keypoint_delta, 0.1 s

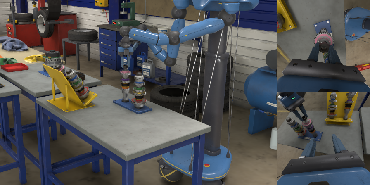R -66 483 2607, -44 59 -68, -84 0 55, 55. L -82 546 2358, 0 100 0, 97 0 22, 31. Base. Camera 815, 0 30 95, 100 -1 0

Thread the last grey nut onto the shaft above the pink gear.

R500500500 L501509500469501493530501507 B500500500
